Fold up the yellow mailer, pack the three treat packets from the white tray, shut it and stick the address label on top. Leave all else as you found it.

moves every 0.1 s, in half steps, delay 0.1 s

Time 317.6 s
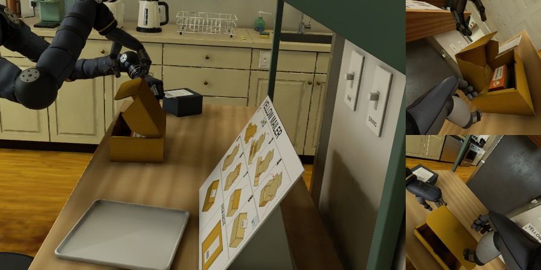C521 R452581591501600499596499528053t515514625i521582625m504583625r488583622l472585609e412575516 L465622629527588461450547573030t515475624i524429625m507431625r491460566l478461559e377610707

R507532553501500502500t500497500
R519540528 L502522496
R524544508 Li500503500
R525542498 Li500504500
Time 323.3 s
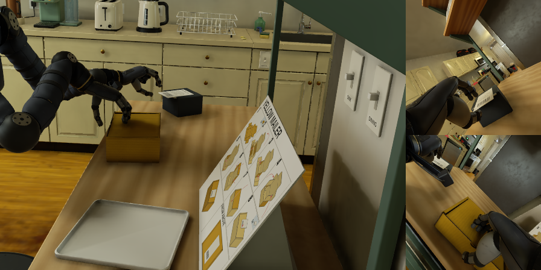C521 R439621596514599504595486528057t515511625i522583625m503583625r488583622l472585609e401601510 L464617674564564542447577464029t515475624i524431625m507431625r491460566l478461559e360630695

hold
Ri499500500m501498503
hold
Ri500499500 L503502501
Rm501498503
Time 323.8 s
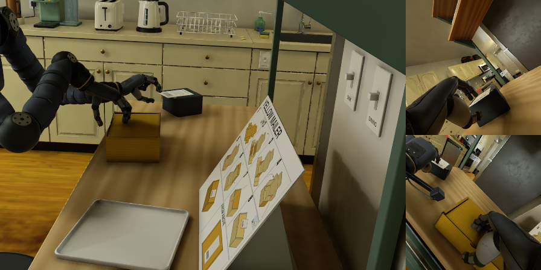C521 R439620596514599504595486528057t515511625i521583625m504582625r488583622l472585609e401601510 L464621674569557545452582469029t515475624i524431625m507431625r491460566l478461559e358630695

Ri500499500 L506504501
Ri500499500
hold
hold
L519502511t500496500i500503500m500504500
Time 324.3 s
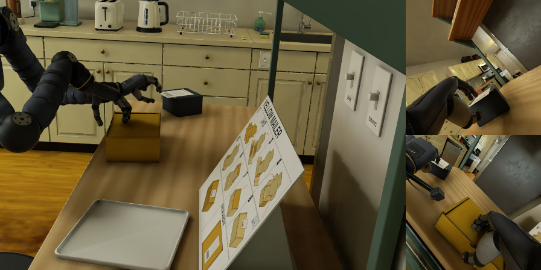C521 R439620596514599504595486528056t515511625i521583625m504582625r488583622l472585609e401601510 L465621674569557545452582469029t515475624i524431625m507431625r491460566l478461559e358630695

Rm501499502 L533502521
L536504522t500496500i500503500m500504500
L532504519t500497500i500503500m500504500
L527502515t500497500i500503500m500504500
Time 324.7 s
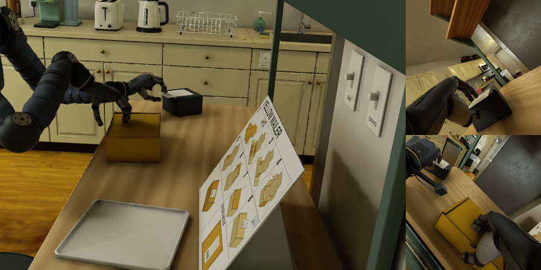C521 R439620596514599504595486528056t515511625i521582625m504582625r488583622l472585609e401601510 L470622677569557545452582469021t515471624i524435625m506435625r491460566l478461559e360629695

L523500513t500497500i500504500m500504500
L516502509t500497500i500504500m500504500
Lt500497500i500504500m500504500
Rm501499503 Lt500497500i500504500m500504500
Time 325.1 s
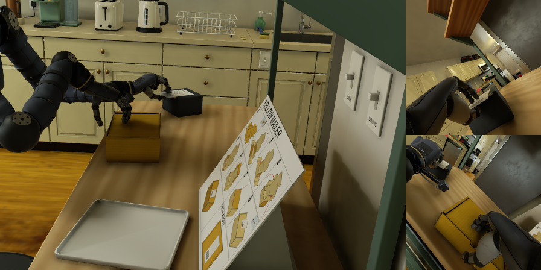C521 R439621596514599504595486528056t515511625i521582625m504582625r488583622l472585609e401601510 L474622680569557545452582469013t515468624i524439625m506440625r491460566l478461559e363628695

Lt500497500i500504500m500505500
Lt500497500i500504500m500505500
Lt500497500i500504500m500505500
Lt500496500i500504500m499500500
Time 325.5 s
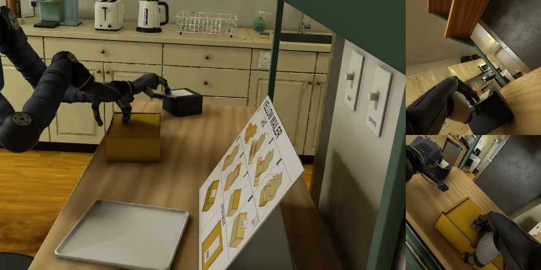C521 R439620596514599504595486528057t515511625i521582625m504582625r488583622l472585609e401601510 L474621680569557545452582469005t515465624i524444625m507445626r491460566l478461559e362628695

Li500504500
Lt500495500m500500499
Rm501499502 Lt500493498i498503499m500505498
L506504501t502479491i497510495m500512494r500499498l501500498
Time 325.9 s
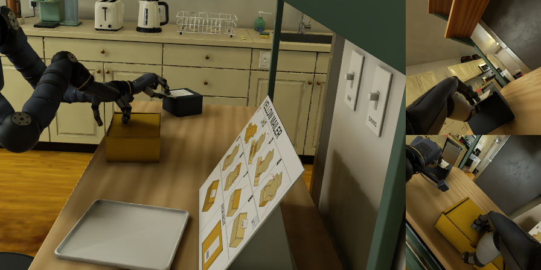C521 R439620596514599504595486528057t515511625i521582625m504583625r488583622l472585609e401601510 L473621680569557545452582469002t515462625i524446626m506445625r491460566l478461559e362628695

L506496501t504468483i495517492m499517491r500500497
L503488501t505467481i495519490m498519489l501500497
L499478498t505469483i496520490m498519489r499500497
L494468494r499500497l500500498e509492506
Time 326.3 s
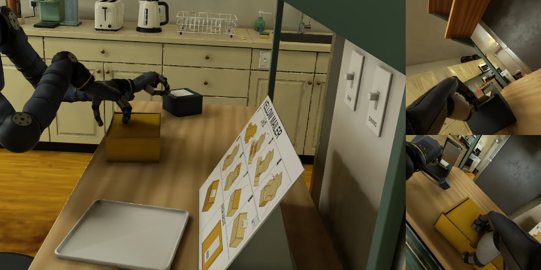C521 R439621596514599504595486528056t515511625i521582625m504582625r488583622l472585609e401601510 L474618680569557545452582469000t516456622i524448625m506447625r490460563l479461556e363628696

Rm500500503 L492460491t504472484r500500497l500500498e512490507
L490452492r500500497l500499498
L487440492m498518489l500499498
R497524499 L482430488r500499497l500499498
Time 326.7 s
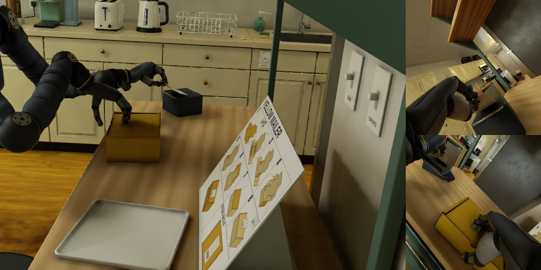C521 R439621596514599504595486528056t515511625i521582625m504582625r488583622l472585609e401601510 L471609678569557545452582469000t516456622i525448625m506447625r490460560l479460554e365627697

R491518497498498508500m501500503 L479438480500502500500
R482512495498496508500 L478456474501506502500l500499498e512492504
R482502495498494508500 L476478461500512500500
R488490496498494508500m501493500 L473494446500516500500r500499499
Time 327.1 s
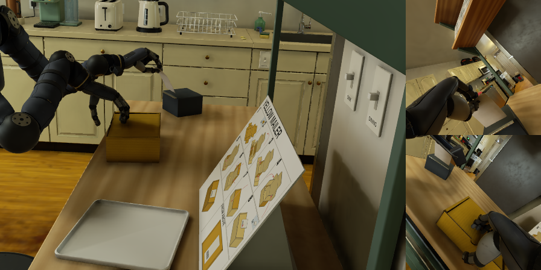C521 R436620595512599503595487530060t515511625i521582625m504589628r488583622l472585609e401601509 L465597671571557541450582471000t516456622i525448625m506447625r490459557l478459552e368625697

R494470499499496506500m501491500 L471500428500516500500
R504454499501496502500m500496498 L472498415500516500500e508514468
R512454499501490502500m499500498 L472498401500516500500t504472485r499499499e514516457
R520462494498480504500 L474500392500518500500e518520444
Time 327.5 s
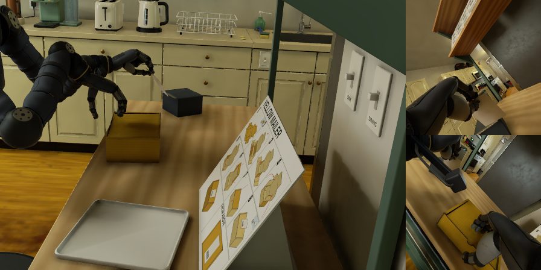C521 R436612595510599504593490535056t515511625i521582625m504581626r488583622l472585609e403596509 L459596653575557533447582478000t516456622i525448625m506447625r490458556l478459551e369629690

R532476476496460505500 L475502384498518501500e520522433
R544486454494442506500 L478500380500518500500e523518427
R556490422494436506500m500501500 L479498379500516500500e524514424
R566492398496434505500 L481500382500516500500e521510423
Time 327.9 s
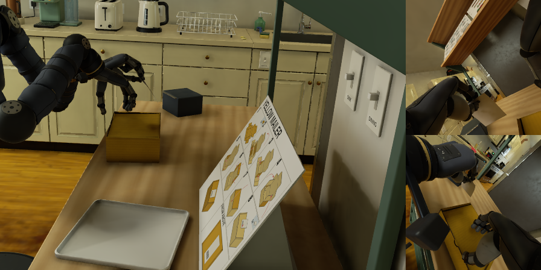C521 R445608585504600501574496568056t515511625i521582625m504582626r487583622l472585609e400589498 L454596627579558522445582484000t516456622i525448625m506447625r490458556l478459551e374633674

R577494381496436505500 L486500389500518500500e518506430
R581496376496440505500 L490502399500518500500e515502437
R556498414499460503500 L493500406500516500500e514498445
R522500468 L497500413498516501500e513496451
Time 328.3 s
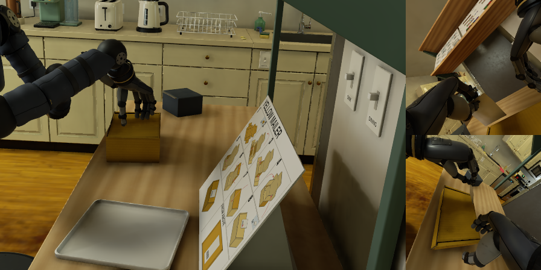C521 R460607562500600501541500591057t515511625i521582625m504582625r487583622l472585609e396584490 L452596603581557513443582492000t516456622i525448625m506447625r490458556l478459551e378633659

R501500497499496498500 L505506425498514501500e512496456
L514514438e512494463
L513512462500504500500e507496478
L507506486
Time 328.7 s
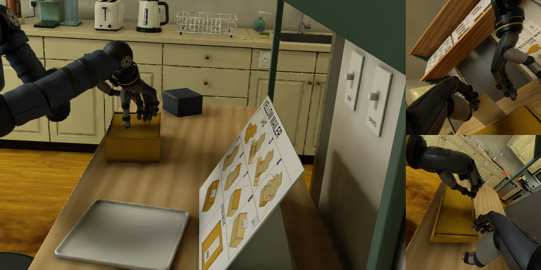C521 R460607562500600500539500592057t515511625i521582625m504582625r487583622l472585609e396584490 L454598590581558508442582495000t516456622i525448625m506447625r490458556l478459551e380632652

hold
Lt503473485m498519488r500499500
hold
hold
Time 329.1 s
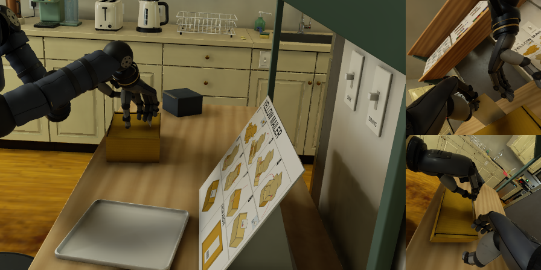C521 R460607562500600500539500592057t515511625i521582625m504582625r487583622l472585609e396584490 L454598589581558507442582495000t516457622i525448625m506447625r490457556l478459551e380632651

L500500500
L497498499
hold
hold
hold
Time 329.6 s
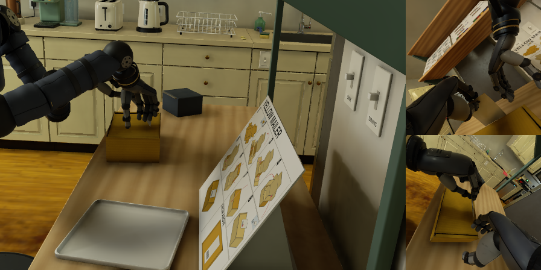C521 R460607562500600500539500592057t515511625i521582625m504582625r487583622l472585609e396584490 L454598589581558507442582495000t515457622i525448625m506447625r490457556l478459551e380632651

R533504524500476500500t500502500i500497500m500497500r500497500l500496500 L503514501499500498500
R559508545499456503500t500510500i500489500m500489500r500489500l500493500 L503528501501500497500
R544508538499466503500t500505500i500497500m500498500r500494500 L497536502501500497500
Rt501518497i500492499m500496499r500495500l500495500 L487534502499500496500
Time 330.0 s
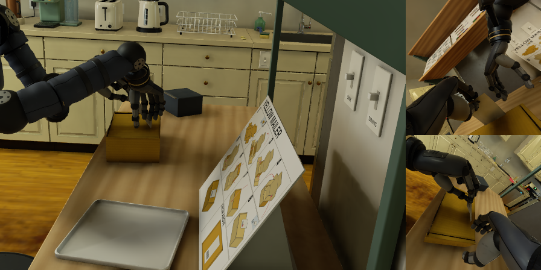C521 R467608566499600500523500597050t515514625i521579625m504579626r487579622l472581609e403583500 L454601588582557507443582495000t515457622i525448625m506447625r490457556l478459551e379633652

Rt500504500i500496500m500496500r500497500l500495500 L476530497500500493500
Rt500503500m500495500 L474530493502500492500
Rt500498501i500500501m501500500 L479534497502500492500
R502502511t501514497i500492499m500497499 L485534503500500493500e485506517
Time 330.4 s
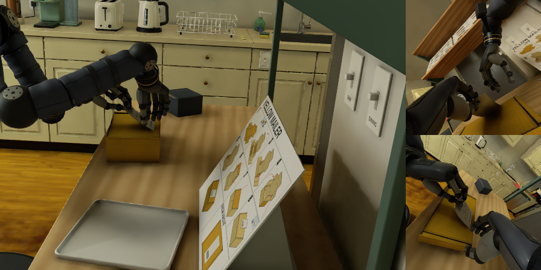C521 R468608567499600500518500598034t515523624i521572625m504573625r488573622l472575609e405583502 L450608588585553507447585496000t515457622i525448625m506447625r490457556l478459551e374636655

R499508549t500499500i500499500m500499500 L491520501499500496500t503473486i494519490
R494512584m500498500e519502540
R493516587i500504500
R495516571i500502500
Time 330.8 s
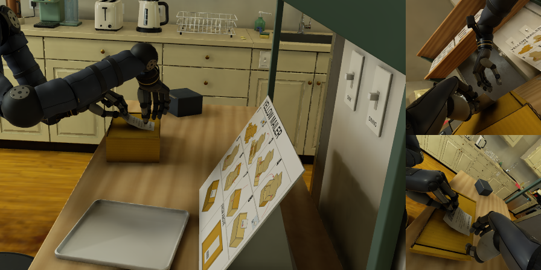C521 R468610580499600500518500598032t515524624i521570625m504572625r488572622l472574609e408583509 L448612588586550507450587496000t515457622i524448625m506448625r490457556l478458551e372637657

R495520547 L500500500
R497522524
R498526511
R498526508
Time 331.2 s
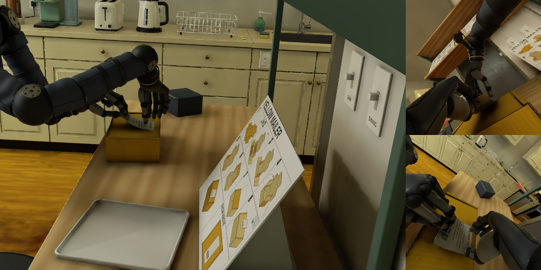C521 R467614588499600500518500598034t515522624i521571625m504572625r488572622l472574609e409585513 L448612588586550507450587496000t515457622i524448625m506448625r490457556l478458551e372637657

R497528507
R496528505
R498522501
hold
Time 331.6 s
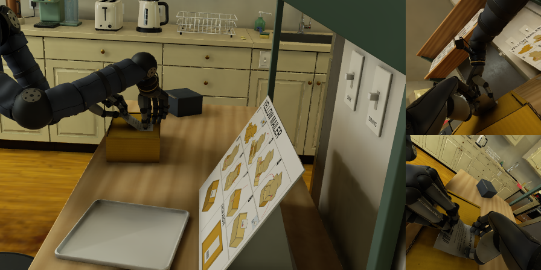C521 R467618590500600500518500598035t515521624i521570625m504571625r488572622l472574609e409588514 L448612588586550507450587496000t515457622i524448625m506448625r490457556l478459551e372637657

hold
Rt501502500 Lt502479491i496515493m499514492
Ri500503500m500501501 Lt501493497i499505498m500505497
Ri500503501 Lt500501500i500499500m500499500
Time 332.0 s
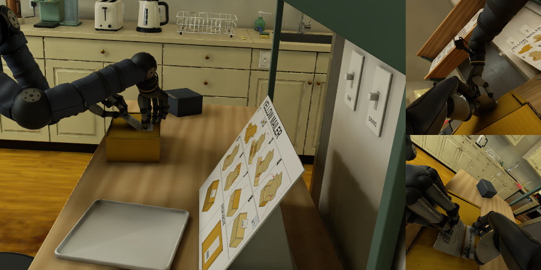C521 R467619590500600500518500598035t515521624i521570625m504571625r488572622l472574609e409588514 L448612588586550507450587496000t515457623i523448625m506448625r490457556l478459551e372637657

Rt501503501 Lt500502500i500498500m501498500
Rt501504500i500500501 Lt500503500i500497500m500497500
Rt501509499i500497500m500499500 Lt500503500i500496500m500496500
Lt500508500i500493500m500492500r500502503l500501501
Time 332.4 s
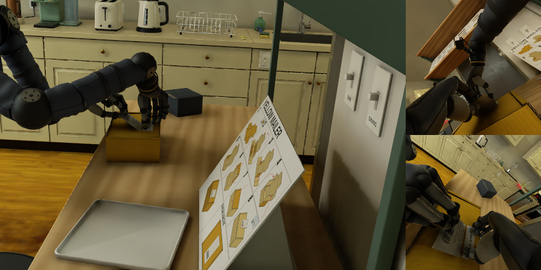C521 R467618590500600500518500598034t515521625i521570625m504571625r488572622l472574609e409588514 L448612588586550507450587496001t515461623i523446625m506445625r490457556l478459551e372637657

Rt501507499i500498500 Lt500509501i500493500r500502506l501502505
R499520498t500503499 Lt500509501r500500505l500501504
Rt500501500i501500500m500501501 Lt500507501r500500503l500501503
Rt500499500i500501500 Li500499501r500500502l500500502
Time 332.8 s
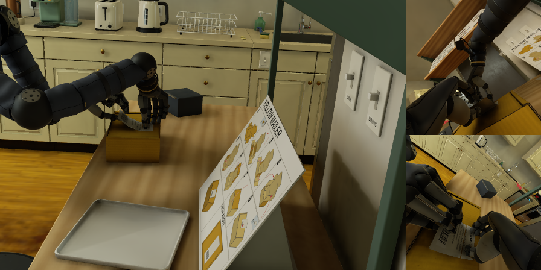C521 R467618590500600501518499598029t515525624i521569625m504570625r488572622l472574609e409588514 L448612588586550507450587496016t515470624i523439625m506438625r490459561l478460555e372637657

Lr500500502
Lt500500501r500500502l501500502
Lr500500502
Lt500498500l500500502
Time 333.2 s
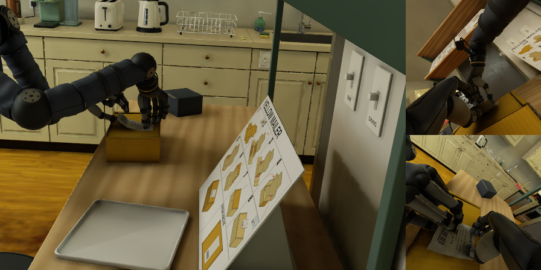C521 R467619590500600501518499598029t515525624i521569625m504569625r488572622l472574609e409588514 L448612588586550507450587496021t515474625i523438626m506438625r490459564l478460557e372637657

L496504501t500497500r500500502l500500502
Rt500498501 L487508502r500501501
L483508504t500497500r500501501
R498520497498500501500 L483504507
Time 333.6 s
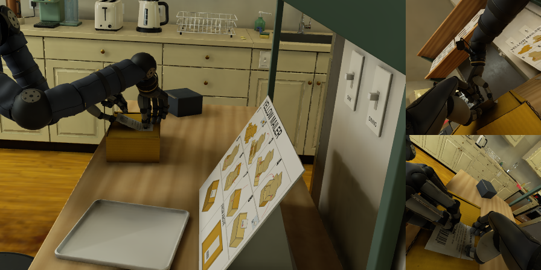C521 R467619590500600501518499598029t515525624i521569625m504569625r488572622l472574609e409588514 L446613588586550507450587496018t515471625i523438626m506438625r490459566l478461559e370638658

Ri500502500 L484502508499502503500
R501520497 L484498513500504507500
L483496521499504510500
L485494527499504510500
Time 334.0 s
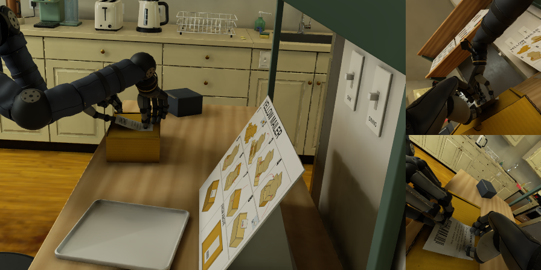C521 R467619590501600501518499598030t515525624i520570625m504570625r488572622l472574609e408588514 L442613590585552506448585496017t515469625i523438626m506438625r490460566l478461559e368638660

L492496517
hold
hold
hold
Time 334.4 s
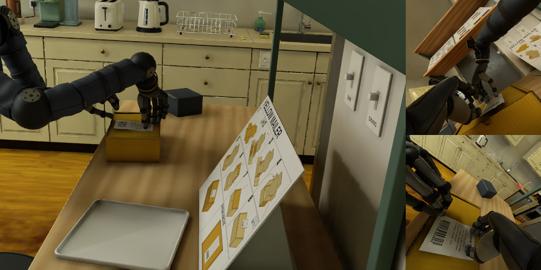C521 R467618590501600500518500598030t515525624i521570625m504569625r488572622l472574609e409588514 L439612594583556504445583497017t515469625i523438626m506438625r490460566l478461560e366639663

L503502501
hold
L506504501
hold
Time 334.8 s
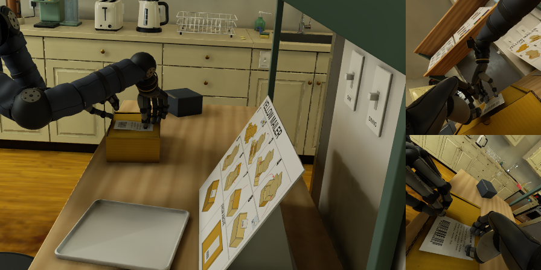C521 R467618590501600500518500598030t515525624i521570625m504569625r488572622l472574609e409588514 L439612594583555504445583497017t515469625i523438626m506438625r490460566l478461560e366639664

hold
hold
L511480545502514521500t500507500i500492500m500492501e517484551
R501518497 L517460590503528537500t500516499i500484499m500484500e518474591
